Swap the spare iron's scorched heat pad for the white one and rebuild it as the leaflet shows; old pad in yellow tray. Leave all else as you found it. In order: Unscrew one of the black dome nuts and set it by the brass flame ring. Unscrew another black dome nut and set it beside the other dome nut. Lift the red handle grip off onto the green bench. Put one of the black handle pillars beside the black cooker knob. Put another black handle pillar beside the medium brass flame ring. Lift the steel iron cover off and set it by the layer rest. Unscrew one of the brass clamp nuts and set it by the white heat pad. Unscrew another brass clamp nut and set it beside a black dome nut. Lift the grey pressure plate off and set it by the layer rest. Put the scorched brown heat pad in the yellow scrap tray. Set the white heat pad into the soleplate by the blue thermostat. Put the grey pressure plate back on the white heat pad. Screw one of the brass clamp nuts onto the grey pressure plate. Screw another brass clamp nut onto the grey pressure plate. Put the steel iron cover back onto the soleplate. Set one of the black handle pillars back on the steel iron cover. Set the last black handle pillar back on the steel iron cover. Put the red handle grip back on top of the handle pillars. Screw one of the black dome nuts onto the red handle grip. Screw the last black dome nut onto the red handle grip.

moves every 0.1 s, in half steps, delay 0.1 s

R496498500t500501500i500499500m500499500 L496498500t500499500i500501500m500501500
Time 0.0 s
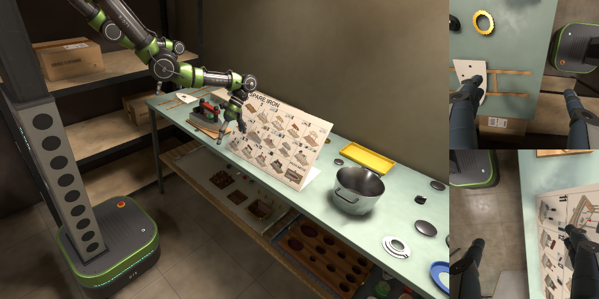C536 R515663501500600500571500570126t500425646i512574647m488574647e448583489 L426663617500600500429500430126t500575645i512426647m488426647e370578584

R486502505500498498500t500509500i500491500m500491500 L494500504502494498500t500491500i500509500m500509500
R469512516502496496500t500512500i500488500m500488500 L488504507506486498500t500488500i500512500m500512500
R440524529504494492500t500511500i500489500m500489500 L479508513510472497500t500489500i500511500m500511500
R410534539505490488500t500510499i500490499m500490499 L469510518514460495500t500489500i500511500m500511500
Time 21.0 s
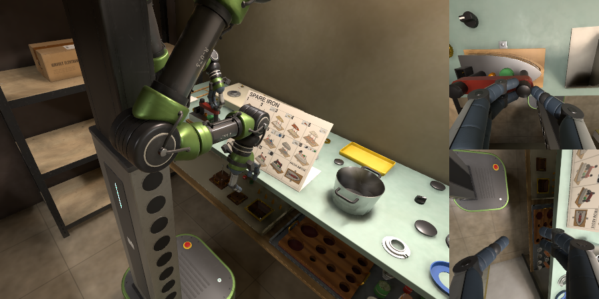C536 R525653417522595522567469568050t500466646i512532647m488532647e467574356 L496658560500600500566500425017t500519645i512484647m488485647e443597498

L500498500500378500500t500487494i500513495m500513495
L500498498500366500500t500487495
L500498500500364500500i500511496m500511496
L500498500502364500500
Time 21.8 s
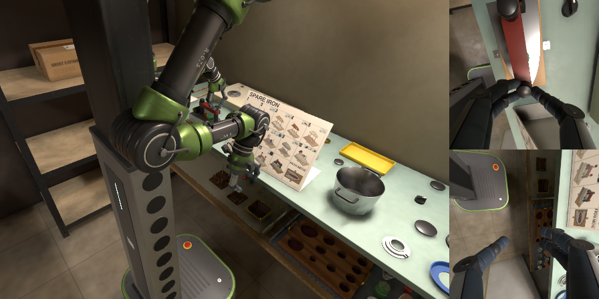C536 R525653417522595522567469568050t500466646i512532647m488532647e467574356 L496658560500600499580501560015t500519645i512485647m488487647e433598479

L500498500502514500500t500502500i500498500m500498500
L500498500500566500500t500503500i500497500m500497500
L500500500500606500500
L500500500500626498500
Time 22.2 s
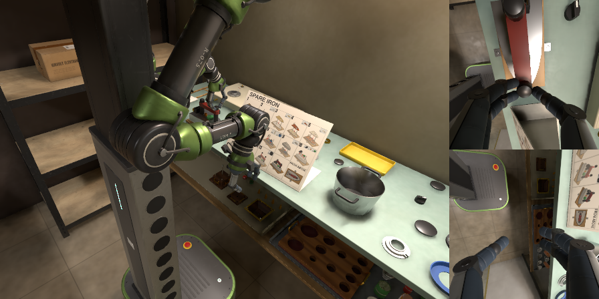C536 R525653417522595522566469568050t500466646i512532647m488532647e467574356 L496658560499600499592501538022t500522645i512482647m488484647e434598481

L500500498500634498500
L500498500500638498500
L500498500500638498500t500499500i500498500m500497500
L500498500498638500500t500498500
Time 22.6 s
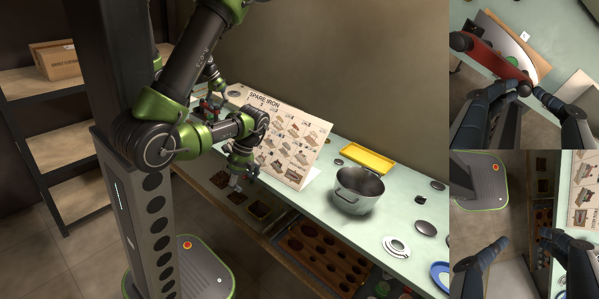C536 R525653417522595522567469568050t500466646i512532647m488532647e467574356 L496658560500600501591501459023t500522645i512482647m488483647e440598491

L500498498498612500500t500496500i500506499m500506499
L500498498498568500500t500496500m500506499
Lt500496501m500506500
Lt500499500i500502499m500501500
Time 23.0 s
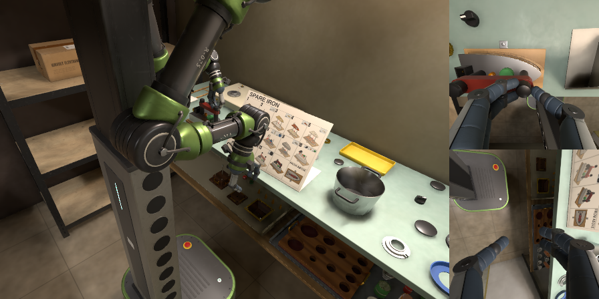C536 R525653417522595522567469568050t500466646i512532647m488532647e467574356 L496658560500600500560500420018t500519646i512484647m488485647e444597498

L500498498500476500500t500493497i500505498m500504498
L500500498500430500500t500488494i500509496m500508496
L500500498500390500500t500487494i500511496m500510496
L498498500500370500500t500487495i500511496m500511496
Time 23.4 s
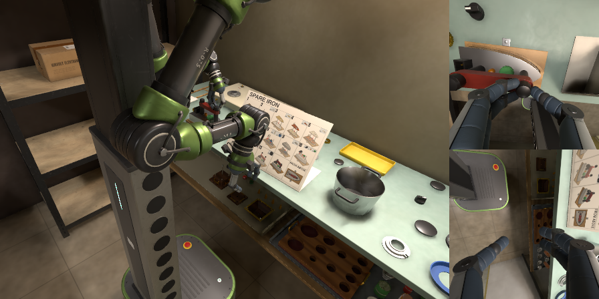C536 R525653417522595522567469568050t500466646i512532647m488532647e467574356 L496658560500600500582500443015t500518644i512485646m488486646e441597494

L498496500500364500500
L498498500500364500500
L498498500502366500500m500509497
L498498500502370498500
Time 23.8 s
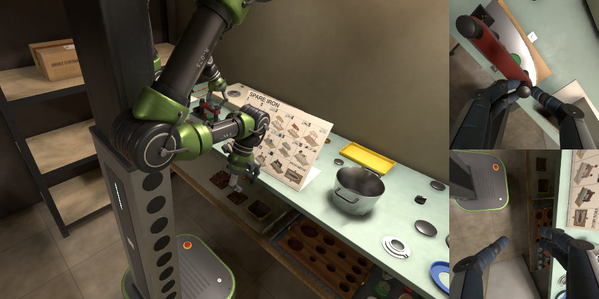C536 R525653417522595522567469568050t500466646i512532647m488532647e467574356 L496658560499600499598501521015t500518645i512485646m488486646e436598483

L500496500504388498500
L500496500504428498500
hold
hold
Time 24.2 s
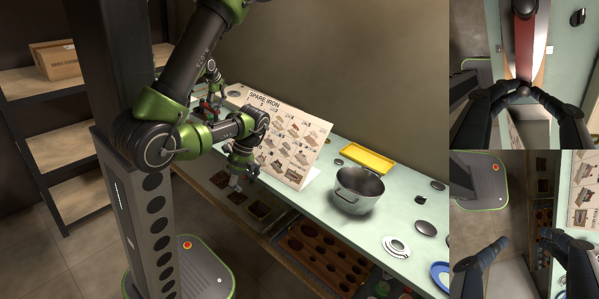C536 R525653417522595522567469568050t500466646i512532647m488532647e467574356 L496658560500600500575500566015t500518645i512485646m488486646e433598479

hold
hold
Lt500492497i500506498m500506498
L498498500500506500500t500499500i500501500m500501500
L498498500500538500500t500501500i500499500m500499500
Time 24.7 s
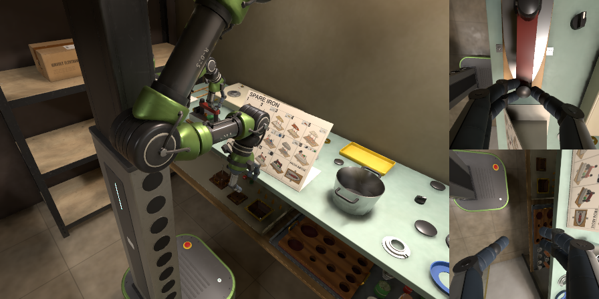C536 R525653417522595522567469568050t500466646i512532647m488532647e467574356 L496658560500600500575500566015t500518645i512485646m488486646e433598479

L498498500500578500500t500503500i500498500m500497500
L500500498500610500500i500498500
L500500498500628500500
L500498500500636498500
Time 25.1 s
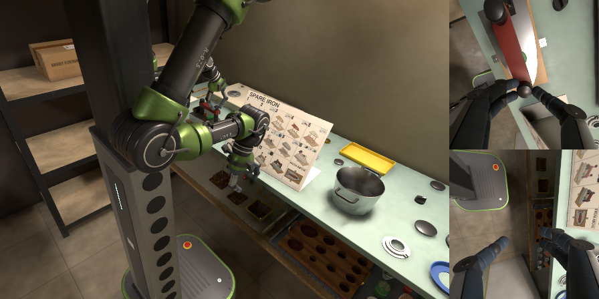C536 R525653417522595522567469568050t500466646i512532647m488532647e467574356 L496658560499600500599501516022t500522645i512483647m488483646e436598483

L500498500500638498500
L500498500498638498500
L500498498498636500500t500500501i500502500m500501500
L500498500498604500500t500497501i500505500m500505500
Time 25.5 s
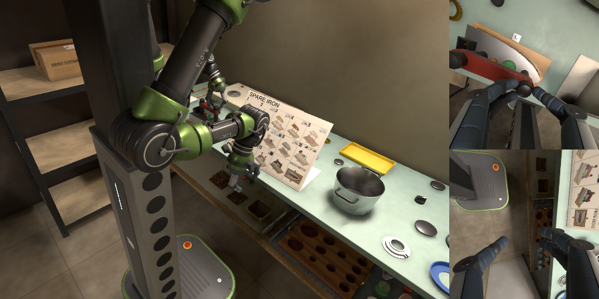C536 R525653417522595522567469568050t500466646i512532647m488532647e467574356 L496658560500600501578500438022t500522645i512482647m488483646e442597495

L500498498498560500500
Lt500495500i500500499m500505500
L500498498500502500500t500498499i500502499m500501499
L500500498500466500500t500493497i500507498m500505498
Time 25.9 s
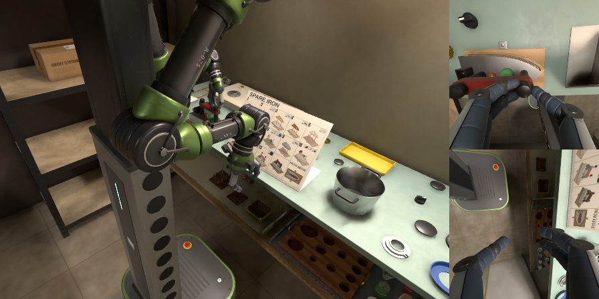C536 R525653417522595522567469568050t500466646i512532647m488532647e467574356 L496658560500600500560500420018t500519646i512483647m488485647e444596499

L500500500500420500500t500489495i500512496m500509496
L500500500500384500500t500490496i500509497m500508497
L500498500500368500500i500509497m500508497
L500498500500364500500t500489496m500508497
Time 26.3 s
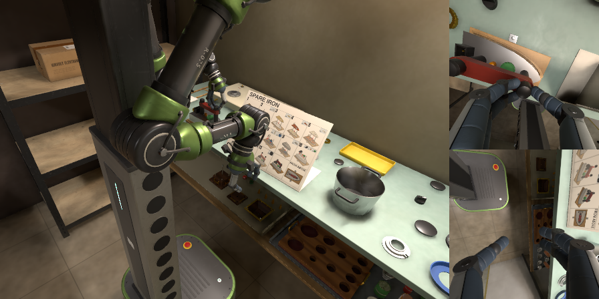C536 R525653417522595522567469568050t500466646i512532647m488532647e467574356 L496658560499600500594501465015t500518645i512485646m488486646e440598490

L500498500500364500500i500509497m500509497
L498498500502366500500t500487495i500510496m500510496
L498498500502370498500
L500498500504396498500t500493498i500505498m500505498
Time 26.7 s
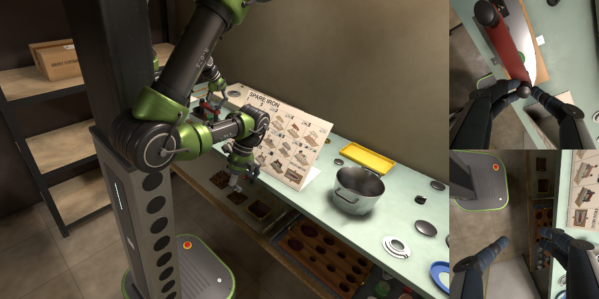C536 R525653417522595522567469568050t500466646i512532647m488532647e467574356 L496658560499600499590501544015t500518645i512486646m488486646e434598481

L500498500502438498500t500500501i500499500m500499500
L500498500502496500500t500502500i500498500m500498500
L498498500500552500500t500503500i500497500m500497500
L500500498500596500500
